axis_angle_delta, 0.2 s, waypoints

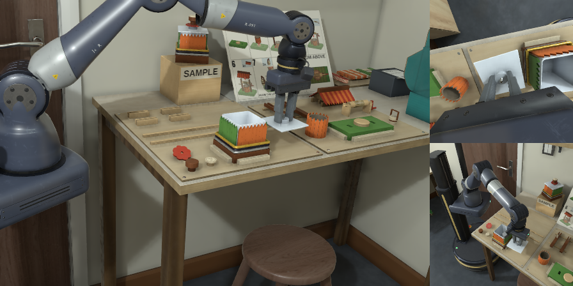R 529 -394 84, 0 0 -100, -96 29 0, 26. Base. Camera -542 -953 507, 75 53 -39, 60 -79 7

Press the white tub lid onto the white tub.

position: -0.5 0.2 3.3; rotation: 0.41 0.91 0.00 0.5; gripper: 1.5
base: 0.1 0.1 0.0
